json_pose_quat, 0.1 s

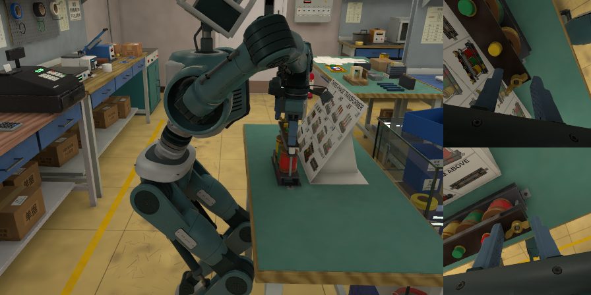R 306 -122 149, 0 -1 -100, -8 -100 1, 38. L 276 68 151, -1 -2 -100, -82 58 0, 38. Base. Camera 279 -1149 525, -16 91 -37, 98 17 0
{"right": {"position": [0.306, -0.122, 0.149], "rotation": [0.003, 0.999, -0.042, -0.001], "gripper": 0.038}, "left": {"position": [0.276, 0.068, 0.151], "rotation": [0.011, 0.461, -0.888, 0.005], "gripper": 0.038}, "base": [0.000, 0.000, 0.000]}

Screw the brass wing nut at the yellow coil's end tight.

{"right": {"rotation": [0.003, 0.980, 0.197, 0.000]}, "left": {"position": [0.276, 0.068, 0.152], "rotation": [0.004, 0.565, -0.825, -0.001]}}
